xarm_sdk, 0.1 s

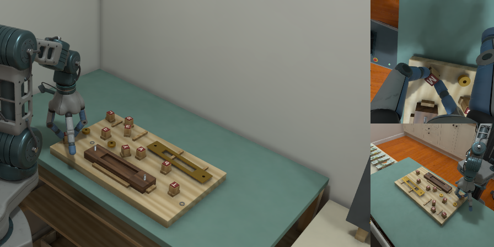R 445 230 66, 0 1 -100, 92 -40 0, 20, tips 0 -20 158, 118 0 143, 0 19 158, -118 0 143. Camera -205 -935 956, 61 59 -53, 74 -67 10
arm.set_servo_cartesian([445.1, 229.9, 65.9, -179.8, -0.2, 66.6])
arm.set_gripper_position(105)
arm.move_thumb(0.0, -20.1, 157.5)
arm.move_index(118.4, 0.0, 142.9)
arm.move_middle(0.0, 18.6, 157.7)
arm.move_ring(-118.4, 0.0, 142.9)

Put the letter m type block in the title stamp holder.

arm.set_gripper_position(27)
arm.move_thumb(0.0, -17.3, 156.7)
arm.move_index(117.4, 0.0, 143.6)
arm.move_middle(0.0, 14.2, 156.0)
arm.move_ring(-117.4, 0.0, 143.6)
